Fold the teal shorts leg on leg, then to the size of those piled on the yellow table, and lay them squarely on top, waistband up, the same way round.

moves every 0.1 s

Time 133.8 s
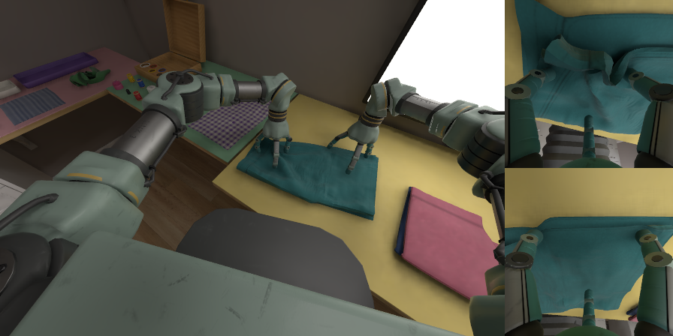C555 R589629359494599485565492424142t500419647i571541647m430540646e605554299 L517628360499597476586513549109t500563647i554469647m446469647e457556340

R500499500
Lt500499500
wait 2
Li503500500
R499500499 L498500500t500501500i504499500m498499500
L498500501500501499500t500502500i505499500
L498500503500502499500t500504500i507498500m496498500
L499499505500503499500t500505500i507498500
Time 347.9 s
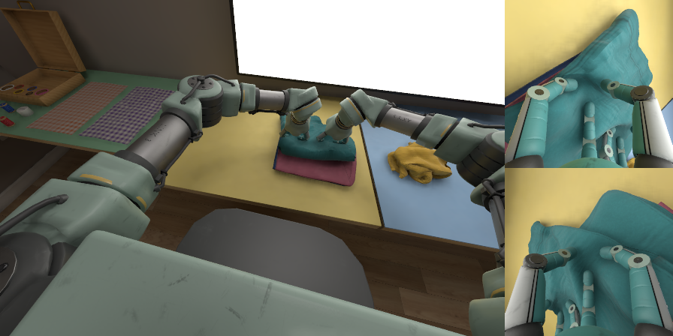C555 R579626376511589545483546413042t500471647i525514647m475514646e610560292 L544626382511589544518455588041t500529646i525486646m475487646e471558336

R496501483497500501500i501504501 L497500485
R497501484497500501500 L497500487m499494501
R498501487 L497500489498500501500
R498501490 L498500492m498494501
R498501493498500500500m498505501 L498500493
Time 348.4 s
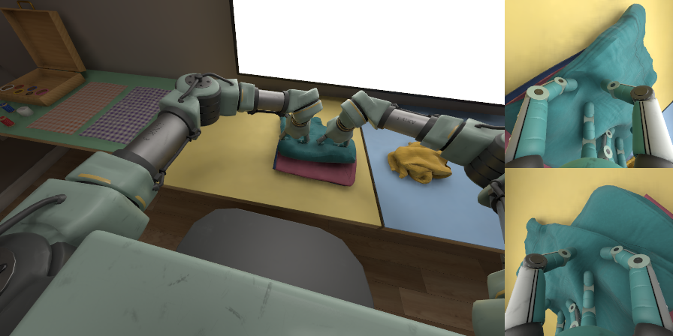C555 R578625372510590542482544412042t500471647i524515647m474515646e612559290 L543626378510590541518457589041t500529646i525486646m476486646e470558336

Ri502504500
Li500498501
Rm499504502 Li499498501
Ri502503501
L499500498
Lm498494501
Rm498504501 Li500498500
hold
Ri502502501m498504500
Rm498503500
R499502496 L499500497
R499502495 L499501496
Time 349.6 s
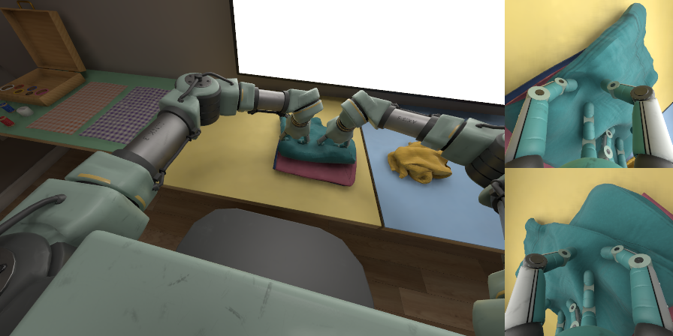C555 R578625371510590541482543411042t500471647i525515647m475515647e612559290 L543626377510591541518458589041t500529646i525485647m475485647e470557336

R498503493 L498501494
R497503490 L497502492
R497503488 L497502490
R497503486 L497501488
R496502484 L497501487m498495501
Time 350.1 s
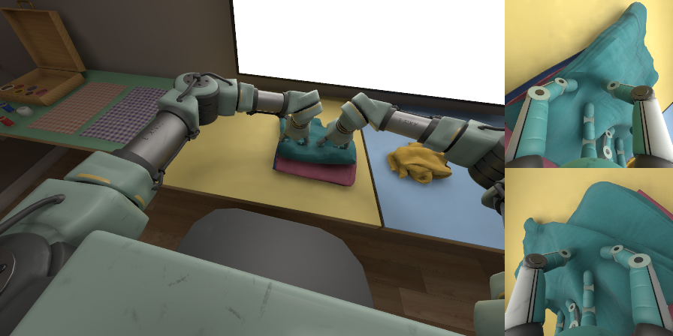C555 R577626369510590542482543411042t500471647i525514647m475514646e613559289 L542626375510591541518458589041t500529646i524485647m475486647e469557336

R496502483 L497501486
R496502483i501504501 L497501486
R497502483 L496501486i501499499
R496502483m498505501 L496501486
R496502483 L497501487i501498500
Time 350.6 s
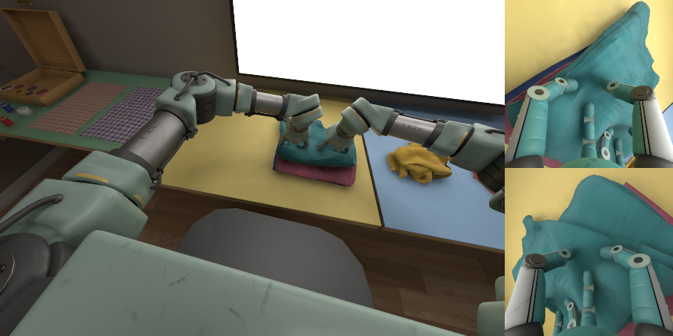C555 R576626364510590542482543411042t500471647i525514647m475514646e615559287 L542626371510591541518458589041t500529646i524486646m475486646e467557337

R496502483 L497501487
R497502484m498505502 L497500488
R498502486i501505501m498506502 L497500489m499494502
R498502489 Li501497501
R498502491m497506502 L499501494
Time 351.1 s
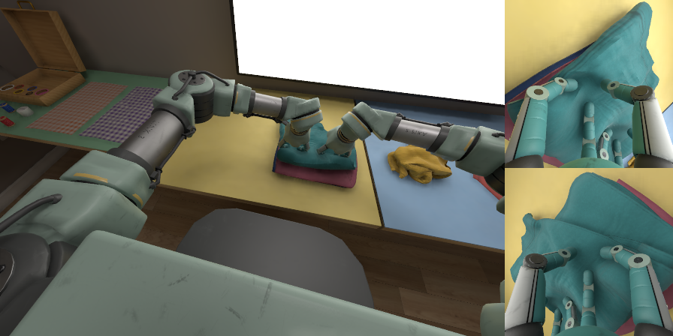C555 R575626360510590542482543412041t500471647i525514647m475514647e617559285 L541626368510591541518458589041t500529646i525486646m475486647e466556337

L499501496
Li501498501m498494501
R499502496m497507501
hold
Li500497501
Ri502505501
hold
Rm497507501
Lm497494500
hold
Rm497507502 Lm497493500
Rm497507502
Lm498494501
Ri502505501 Lm498494502
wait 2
Ri502505501
hold
R499502496 Lm498495501
R499501495 L499500496
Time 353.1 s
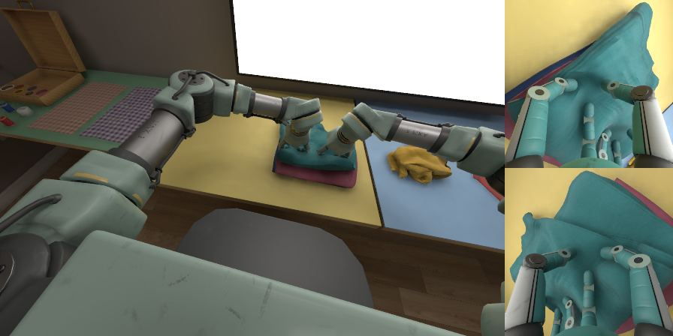C555 R575626359510590542482543411042t500471647i525515647m475515647e617558285 L541626368510591541518458589041t500529646i525486647m475485646e467556337

R498500494m496506501 L498499495
R498500491 L498499492
R497500488 L497499490
R497500485 L497499487m499495502
R496501484 L497499486i500497500
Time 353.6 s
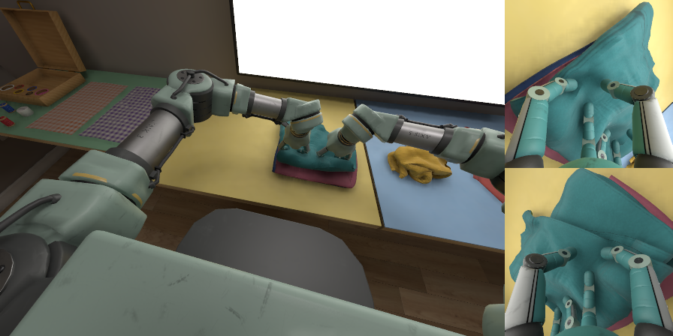C555 R574625357510590542482543411043t500471647i525515647m474516647e618558284 L540626365510591541518458589042t500529646i525486647m475484647e466556337

R497501483i503504501 L497499486
R496501483 L497500486
R497501482m498504502 L497500485
R497501482 L497500484m498497500
R498501484i503503501 L497500486
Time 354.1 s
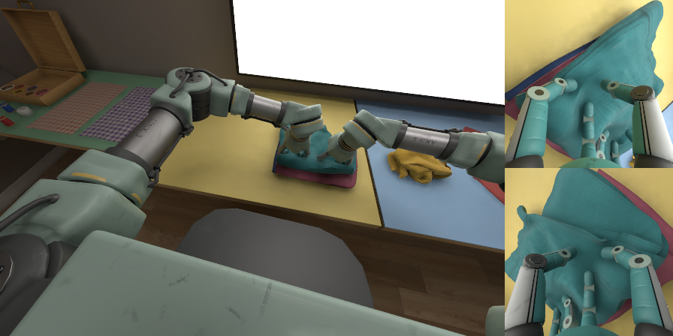C555 R574625351510590542482543411043t500471647i525516647m474516647e620558282 L540625360510591541518458589041t500529646i524485647m475485647e465555337

R498501487m498503501 L497501489i501498500
hold
Ri502503501
Rm498503500 Li501498501
R499501496i502502501 L499500497m498497501
hold
Li501498501
Ri501503501m499504501
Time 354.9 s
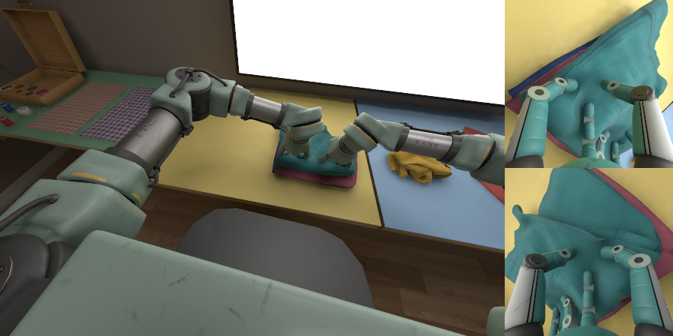C555 R573626349510590541482543411043t500471647i526514646m475514647e621558282 L539626359510591541518458589041t500529646i525486647m475486647e465555337

hold
Ri501503500
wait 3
Ri501503501
R499501496 L499500497
R498501494 L498500495
R498501491 L497500492
R497501487i500503501 L496500489i502497500
R497500485 L496500487m499496500
R496500483 L496500485
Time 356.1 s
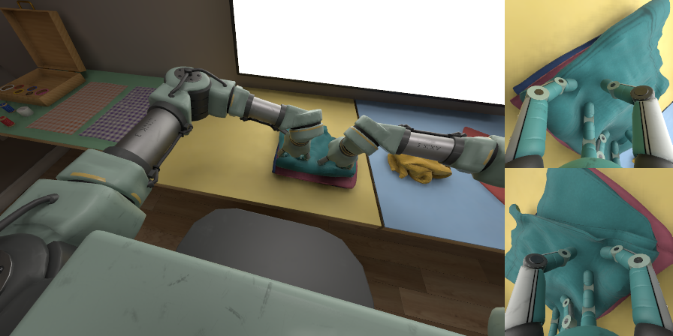C555 R573626347510590542482543411042t500471647i525514647m475514647e621558281 L539626357510591541518458589041t500529646i525486646m475486647e465555337

R496500484 L496500486
R497501486m499505501 L496500488
R497501489 L497500491
L497500494i500498500
Ri501503500 Lm498497501
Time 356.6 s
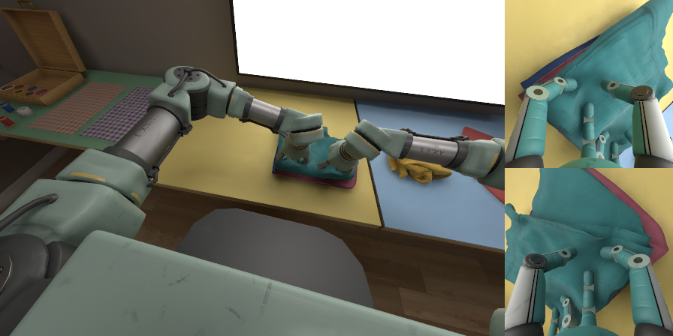C555 R572626343510590542482543411042t500471647i525514647m475514647e622558280 L538626353510591541518458589042t500529646i525486646m475485646e465555337

Li500498501
hold
Li500498501
Lm499497502
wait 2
R499498496 L499498498
R499496496 L499495498
R499491496 L499490497
R498486496 L498484497m499498500
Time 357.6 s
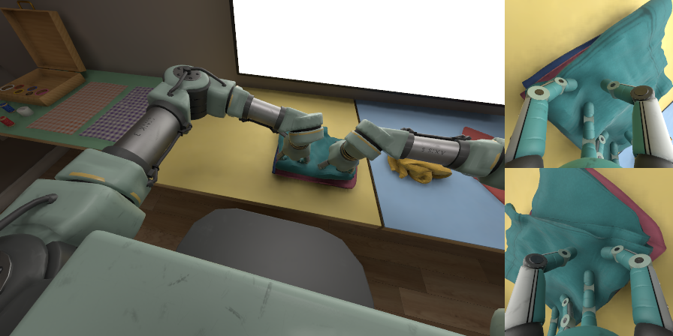C555 R572625343510591541482542411043t500471647i525515647m475515647e623557279 L538625353510591541518458589042t500529646i525485647m475485648e464554337

R498479496 L498477497
R498473497m499502500 L498470497
R499468497i500499500m500499500 L497465497i500501500m500501499
R501465497i499498500m500497499e502477498 L494462497m501502499e498485500
R506464496m501496499 L488461498e488474500
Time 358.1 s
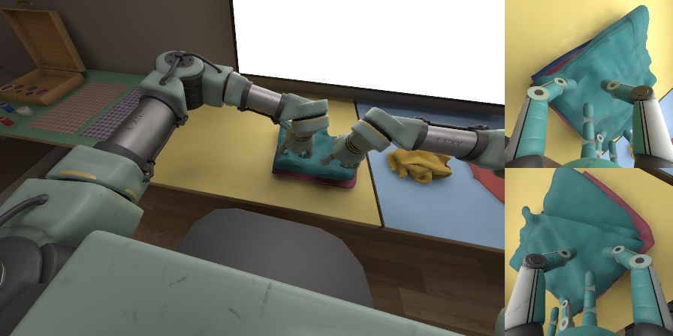C555 R572616342510591541482542411044t500471647i526516647m474517647e623552279 L537615352510591541518458589042t500529646i525485647m475485647e463547338

R511464495 L482462499m500501500
R516466493i500499500 L477466500
R519468492t500499500i502500500m499500500 L473470500t500502500i502500499m498499500
R522472493 L471476501
R523477493t500497500i503501500m497502500 L470480502t500504500i503498500m497498500
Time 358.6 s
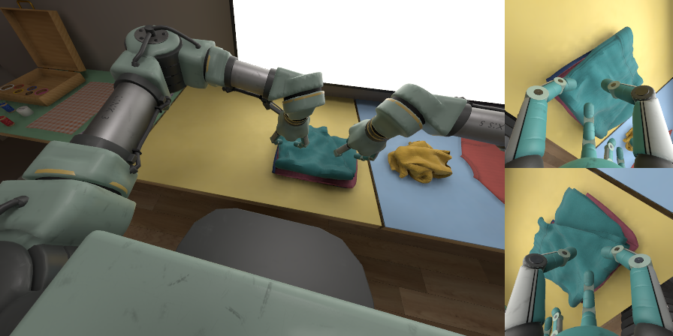C554 R575602342510591541484542411044t500470647i526515647m474515646e626542276 L527600353509591541517458589044t500530646i526485646m474485647e452536338

R526481493i502501500 L467484503
R528484493t500496500i503502500m497502500 L465486504t500504500i503498500m497498500
R530485492 L462487505
R532486492t500496500i503502500m497502500 L461489505t500503500i503498500m497498500
R533488491 L460490505m498499500
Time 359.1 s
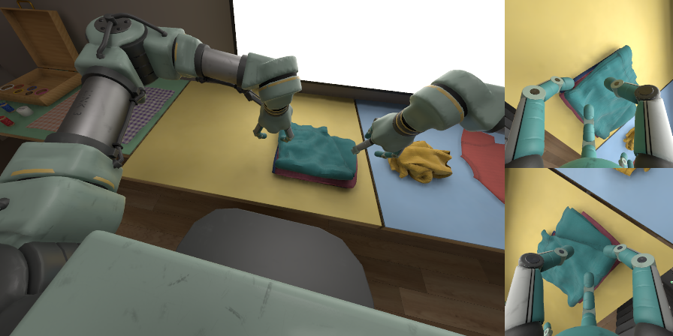C554 R586596339510591541484542411053t500465647i530517647m471517647e631540267 L514595355509591541517458589053t500535646i530483646m470482647e439533337

R532490492t500497500i503502500m497501500 L461492505t500502500i503499500m498499500
R529493493m498501500 L465495505i502499500
R525495494 L470497505
R518497495 L477498504m499500500
R513498496 L484498503
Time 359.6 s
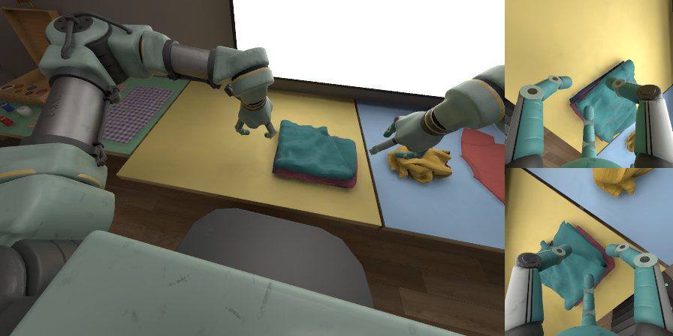C554 R597593337510591541484542411059t500463647i532519647m468519647e636540258 L501594357509591541517458589058t500537646i532481647m468482647e426532335

L490499501
hold
hold
L499499499
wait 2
R499498499t500492500i507504500m493504500 L499498499t500509500i507496500m493496500
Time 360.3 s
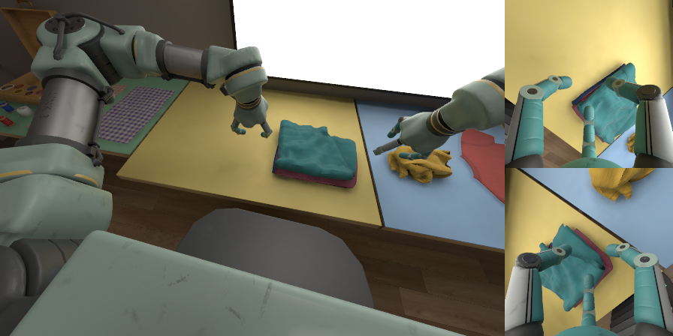C554 R599593337510591541484542411059t500462647i533519647m468519647e636540256 L499594358509591541517458589058t500537646i532481647m468482647e424532334

Rt500484500i514508500m486508500 L498497499t500517500i514492500m485491500
R500496498t500477500i520512500m479512500 L496496499t500524500i521488500m479488500
R501494497t500477500i523513500m476514500 L494494499t500525500i523486500m477486500
R503492496t500473499i524514499m476514499 L493493498t500527500i524486500m476486500
R503491495t500479500i519511499m481511499 L491491498t500521500i519489499m481489499
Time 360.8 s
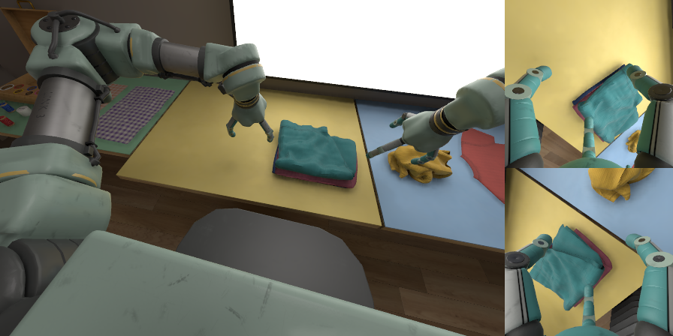C554 R600592336510591541484542411130t500427647i563536647m437536647e637540256 L498592357509591541517458589131t500574647i563463647m436463648e422531334

R504489495 L490490498t500511500
R504488494t500495500 L488489498t500504499
R505488494t500498500e501493495 L488488498
R505488494 L487488498
R505488494 L487488499t500501500
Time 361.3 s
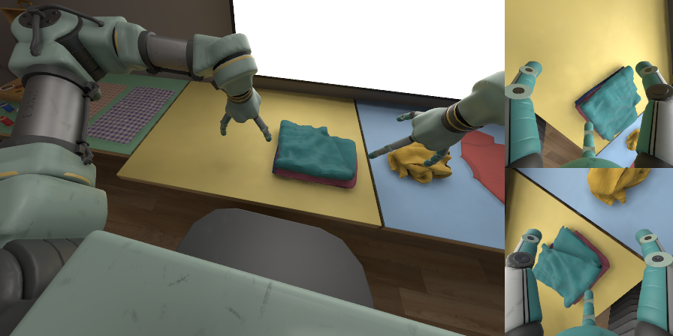C555 R605590332510591541482542411142t500417647i571541647m429541646e639539250 L497590356510591541518458589142t500582646i571459646m429459646e421531333

R505487494 L487488499
R505488494 L488488498
R505487494 L488488498
R505487494 L488488498
R506487494 L488487498
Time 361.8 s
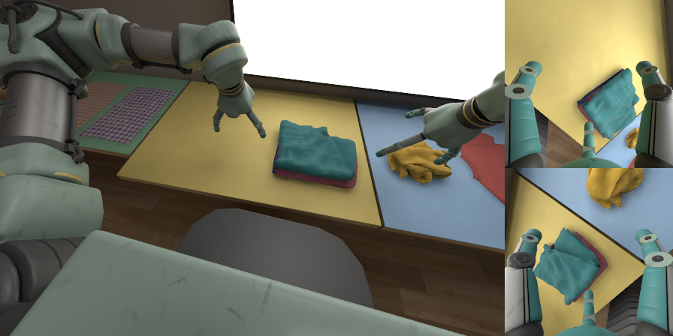C555 R607586330510591541482542411142t500417647i571541647m429541646e639538247 L492586356510591541518458589142t500582646i571459646m429459646e417529331

R506488494 L487487498
R505488494 L487488498
R505488494 L488489498
R504489494 L489489499
R504490495 L490490499
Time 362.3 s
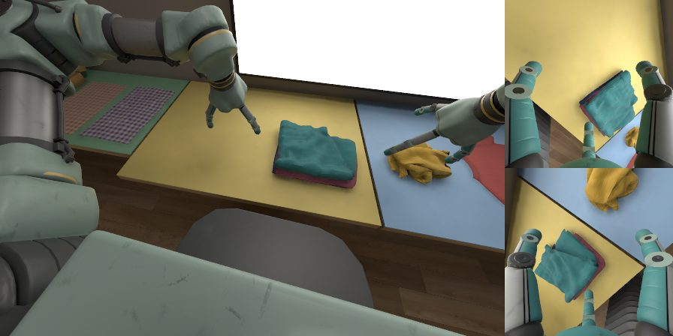C555 R609582328511591541482542411142t500417647i571541647m429541646e640537245 L488582356510591541518458589142t500582646i571459646m429459646e412527328

R503492496 L492492499
R502493497 L494494498
R501495498
L497497499
hold
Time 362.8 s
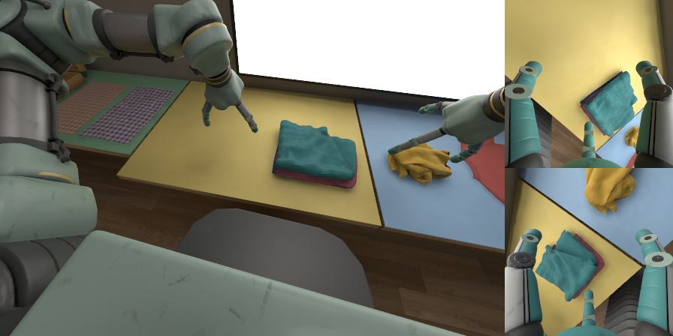C555 R610580327511591541482542411142t500417647i571541647m429541646e640536243 L486580356510591541518458589142t500582646i571459646m429459646e410526327

hold
hold
hold
hold
hold
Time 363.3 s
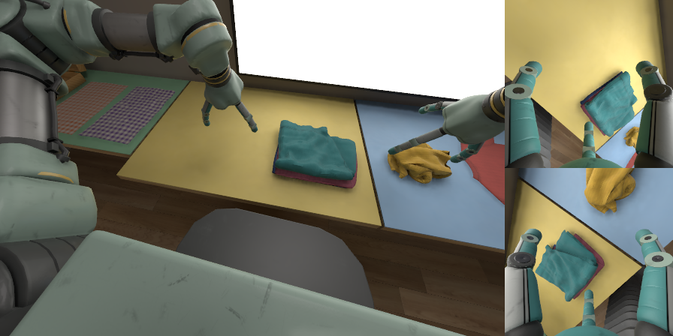C555 R610580327511591541482542411142t500417647i571541647m429541646e640536243 L486580356510591541518458589142t500582646i571459646m429459646e410526327

hold
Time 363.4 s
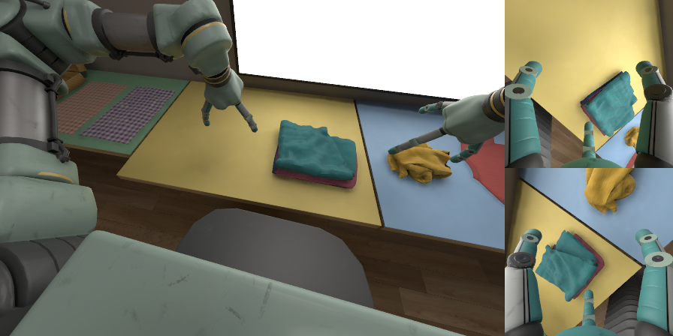C555 R610580327511591541482542411142t500417647i571541647m429541646e640536243 L486580356510591541518458589142t500582646i571459646m429459646e410526327

hold
hold
hold
hold
hold
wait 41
done
